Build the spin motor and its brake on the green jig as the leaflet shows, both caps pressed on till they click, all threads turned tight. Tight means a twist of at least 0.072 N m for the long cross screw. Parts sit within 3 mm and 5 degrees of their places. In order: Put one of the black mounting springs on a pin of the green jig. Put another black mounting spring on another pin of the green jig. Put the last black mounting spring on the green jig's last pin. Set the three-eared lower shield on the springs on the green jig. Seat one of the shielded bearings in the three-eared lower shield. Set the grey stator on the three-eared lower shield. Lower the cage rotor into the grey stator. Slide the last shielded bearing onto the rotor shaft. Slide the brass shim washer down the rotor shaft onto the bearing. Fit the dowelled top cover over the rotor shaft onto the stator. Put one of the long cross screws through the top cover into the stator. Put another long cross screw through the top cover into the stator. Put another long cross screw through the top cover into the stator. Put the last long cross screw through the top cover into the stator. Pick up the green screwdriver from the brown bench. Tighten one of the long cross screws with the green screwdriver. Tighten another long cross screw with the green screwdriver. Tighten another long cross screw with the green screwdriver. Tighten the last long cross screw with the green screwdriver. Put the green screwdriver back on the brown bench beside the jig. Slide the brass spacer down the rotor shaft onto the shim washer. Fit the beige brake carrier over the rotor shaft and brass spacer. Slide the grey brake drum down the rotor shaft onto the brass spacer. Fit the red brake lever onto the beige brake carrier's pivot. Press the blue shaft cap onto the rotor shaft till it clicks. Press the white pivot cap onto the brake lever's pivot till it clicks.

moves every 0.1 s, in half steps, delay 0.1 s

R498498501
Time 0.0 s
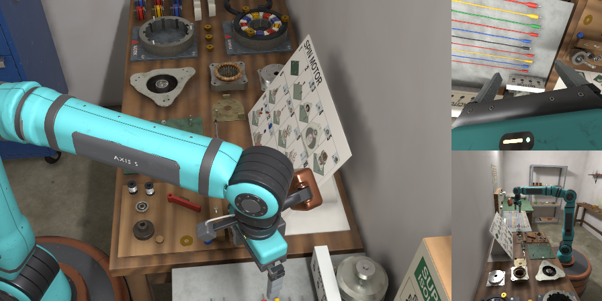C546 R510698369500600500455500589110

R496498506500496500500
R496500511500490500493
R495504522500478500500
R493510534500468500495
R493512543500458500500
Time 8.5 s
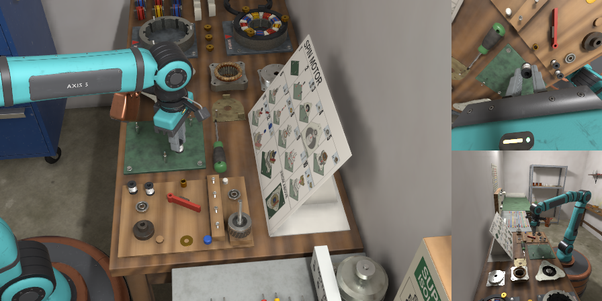C546 R466719468501600499460500408020

R443550554
R469554529
R487544510
R495526504
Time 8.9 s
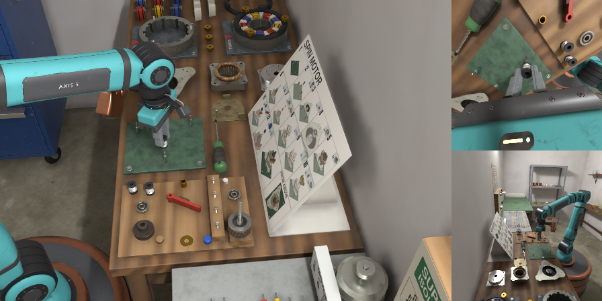C546 R457727477500600500460500408020

R497512499
hold
hold
hold
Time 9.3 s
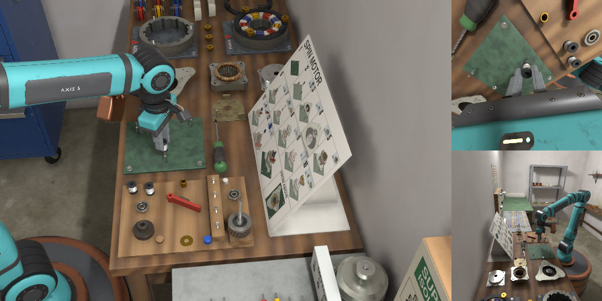C546 R457730477500600500460500408020

hold
R500502500
R500506500
R500510500
R499512498
R499512498
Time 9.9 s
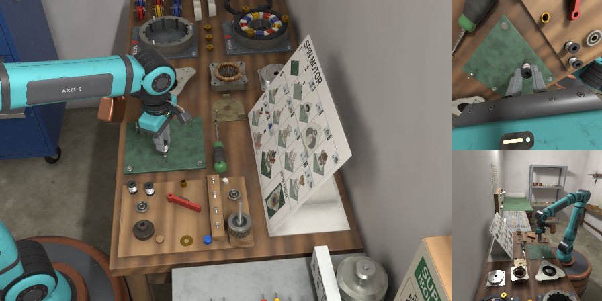C546 R457731477500600500460500408020

R497512499
R497512499
R497512499
R499512498
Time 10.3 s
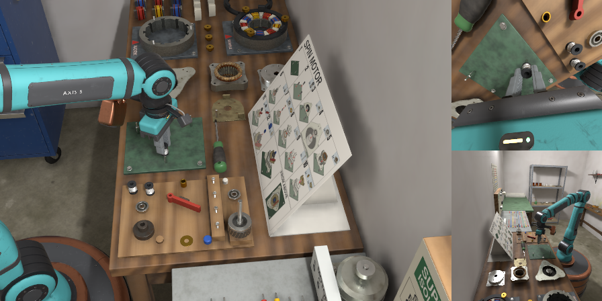C546 R457734477500600500460500408020

R499512498
R499512498
R497510499
hold
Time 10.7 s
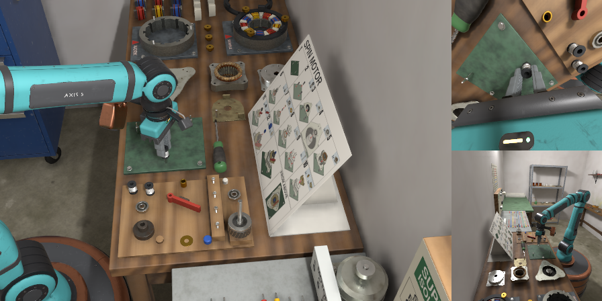C546 R457736477500600500460500408020

hold
hold
R500508500
R500518500
R500526500
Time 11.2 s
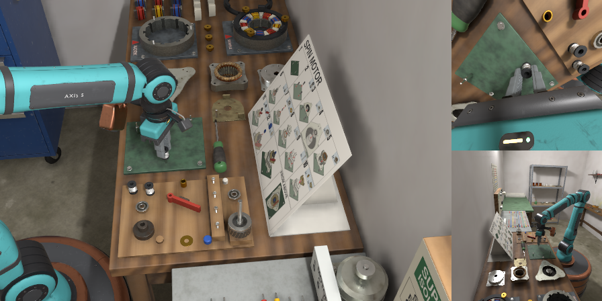C546 R457737477500600500460500408020

R497526499500500500512
R497518499
hold
hold
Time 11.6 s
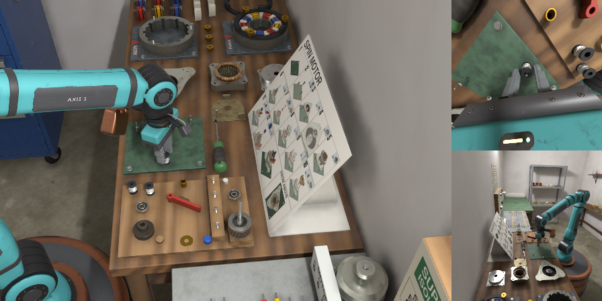C546 R457742477500600500460500408032

hold
hold
R499482498
R498460495
R492430477
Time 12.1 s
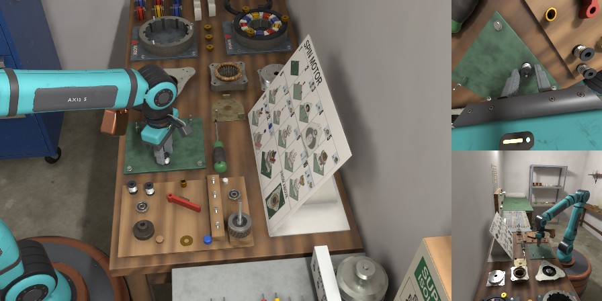C546 R457741477500600500460500408032

R486408458
R477400434
R471406416
R467430401
